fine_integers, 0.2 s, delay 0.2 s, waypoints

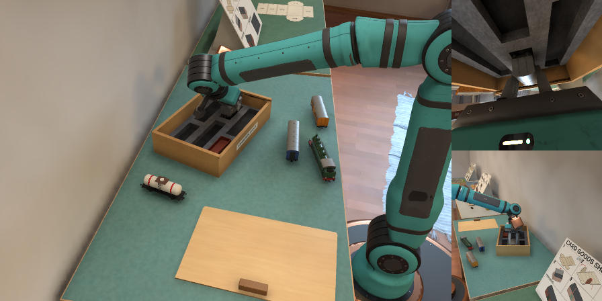R 583 -220 54, -21 -62 -76, 95 -31 0, 33. Camera 409 764 684, 15 -76 -63, -98 -20 1
58307,-21965,5416,21232,15350,-7867,3305

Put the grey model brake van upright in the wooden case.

58307,-21933,4317,21210,15500,-7777,2310
